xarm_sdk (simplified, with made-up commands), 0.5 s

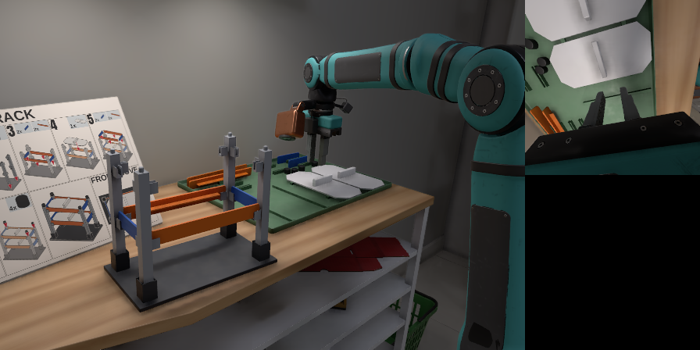R 507 -470 100, 0 1 -100, -91 42 0, 28. Camera 220 653 446, 34 -88 -33, -93 -38 4
arm.set_servo_cartesian([507.3, -470.2, 100.0, 179.8, 0.4, -115.0])
arm.set_gripper_position(213)

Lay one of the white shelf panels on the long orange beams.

arm.set_servo_cartesian([498.9, -525.2, 55.9, 179.7, 0.0, -114.6])
